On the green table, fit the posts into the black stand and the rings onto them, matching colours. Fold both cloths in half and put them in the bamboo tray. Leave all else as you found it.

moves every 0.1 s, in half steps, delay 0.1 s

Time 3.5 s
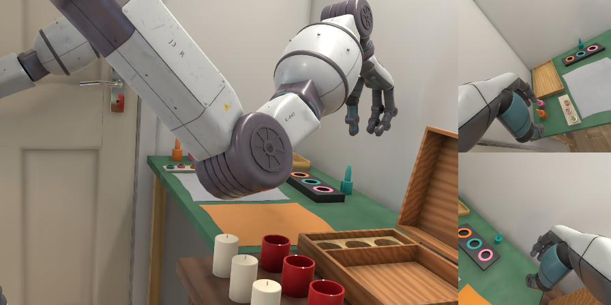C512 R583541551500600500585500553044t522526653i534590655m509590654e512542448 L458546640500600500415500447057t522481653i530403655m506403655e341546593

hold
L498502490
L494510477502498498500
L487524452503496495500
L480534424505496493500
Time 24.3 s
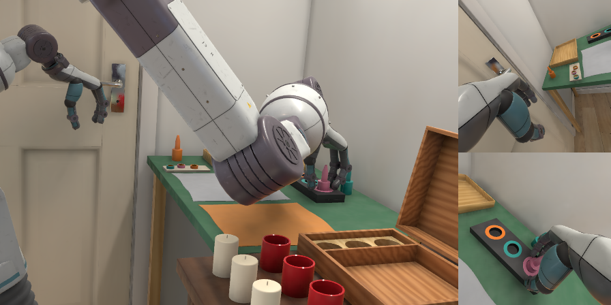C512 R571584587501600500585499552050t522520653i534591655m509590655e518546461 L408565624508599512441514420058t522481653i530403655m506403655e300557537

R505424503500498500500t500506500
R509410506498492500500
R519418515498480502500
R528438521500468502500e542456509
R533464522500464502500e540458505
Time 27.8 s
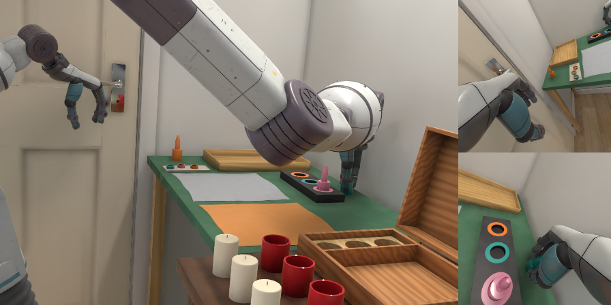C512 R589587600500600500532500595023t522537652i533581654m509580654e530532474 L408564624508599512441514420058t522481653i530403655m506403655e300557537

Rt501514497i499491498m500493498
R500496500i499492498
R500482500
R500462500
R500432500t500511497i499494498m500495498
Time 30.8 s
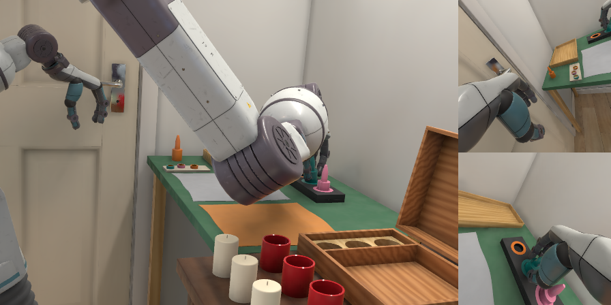C512 R565582603509599515554483582024t522536653i534580655m508580655e518546462 L408564624508599512441514420058t522481653i530403655m506403655e300557537

R500504498496500503500
R503506504487500506500t500506499
R505508507482500511500t500505499i499496499
R506510509478502514500t500504499m500497499
R505512507484500511500t500503499i500497499
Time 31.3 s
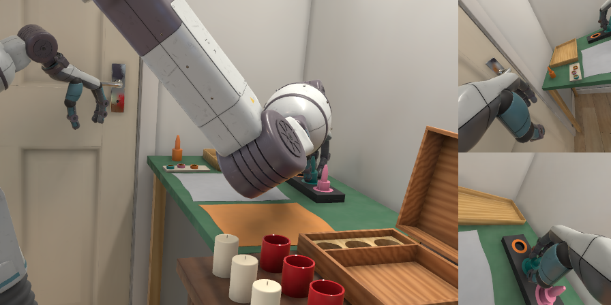C512 R565584603502600504555496583024t522536653i534581655m508580655e520543468 L408565624508599512441514420058t522481653i530403655m506403655e300557537

R503510504491500504500
R502506500m500498499
R500504500500500500500t500507499i499496499m500497499
Rt500510497i499494498m500495498
Rt500511497
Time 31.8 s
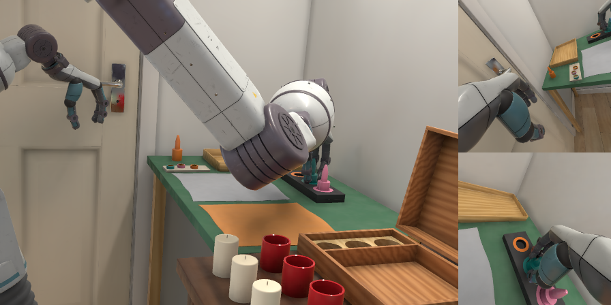C512 R565585604500600500555500584024t522536653i534581654m508580654e521543471 L408564624508599512441514420058t522481653i530403655m506403655e300557537

hold
Rt500505499i499497499m500498499
Rt500500501i500501500m500500501
R500502500t500499500m500501500
Ri500501500m500501500
Rt500498500i500501500m500501500
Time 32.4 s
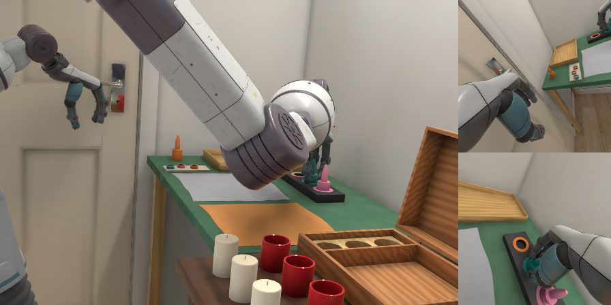C512 R565585604500600500555500584026t522535653i534582654m508581655e521543471 L408565624508599512441514420058t522481653i530403655m506403655e300557537

Rt500498500i500501500m500502500
Rt500494500i500505500m500506500
Rt500489500i499510500m500511500
Rt499488501i499511501m500511500
Rt499490501i499509501m501509500
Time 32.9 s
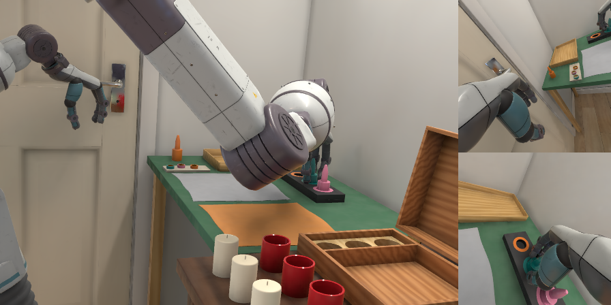C512 R565585604500600500555500584040t522528653i534588654m508588654e521543471 L408564624508599512441514420058t522481653i530403655m506403655e300557537

R502500500t499493500i500506500
R502490500t500496500m500499500
R500472500t500501500i500503500m500496500
R498440502t500505500i500497500
R494416503i500495500
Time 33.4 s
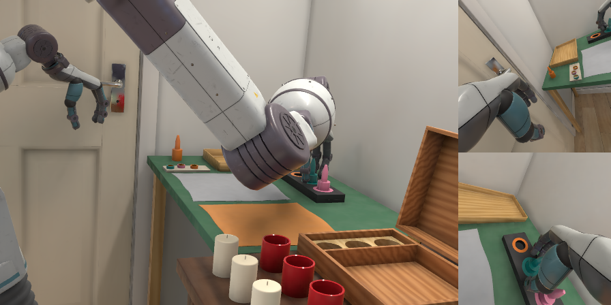C512 R566583604500600500555500584054t521520653i533596654m509593654e522542471 L408564624508599512441514420058t522481653i530403655m506403655e300557537

R478408514
R456420524i500497500
R430446537498498500500e497494537
R415470546e486502543
R406492552500496500500e474512547
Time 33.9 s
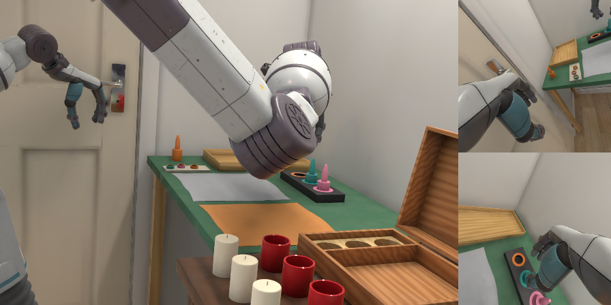C512 R554562610500600500554500584045t521525653i533590654m509591654e523539479 L408564624508599512441514420058t522481653i530403655m506403655e300557537

R406498552e470514548
R405500550500498500500
R405498550
R405500550500496500500
R405500550
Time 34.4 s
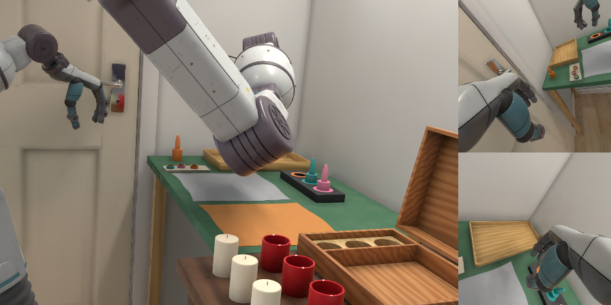C512 R532561622500600500553500585045t521525653i533590654m509591654e516542490 L408564624508599512441514420058t522481653i530403655m506403655e300557537

R405500550500498500500
R405502550500498502500
R405500550500496500500e461502554
R405500550e461498554
R407500549500498500500
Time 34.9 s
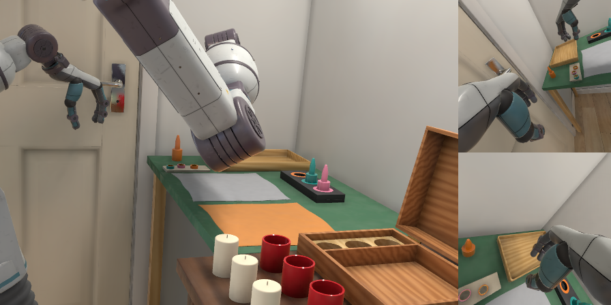C512 R504561638500600500550500587045t521525653i533590654m509591654e503544507 L408565624508599512441514420058t522481653i530403655m506403655e300557537

R407500549
R405502550500498500500
R403502550500496500500
R411512547
R418528543502498500500e466490537
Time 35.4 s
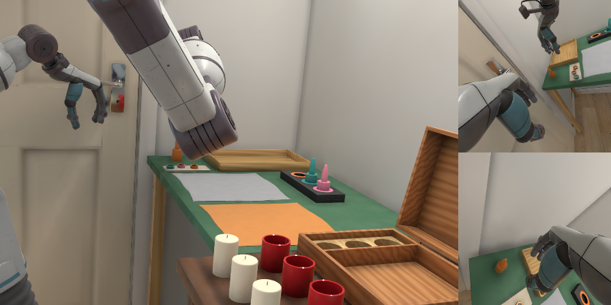C512 R482561650500600499549501587045t521525653i533590654m509591654e492543519 L408565624508599512441514420058t522481653i530403655m506403655e300557537

R444536529502498500500e498484523
R474534513e510490508
R494526503
hold
hold
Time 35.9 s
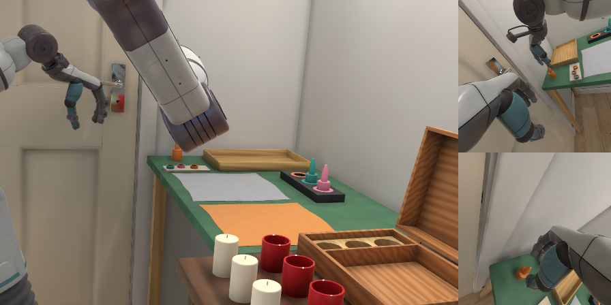C512 R469569657500600500548500588045t521525653i533590654m509590654e488541525 L408565624508599512441514420058t522481653i530403655m506403655e300557537

hold
R500510500
R502522500
R500540498
R500554498
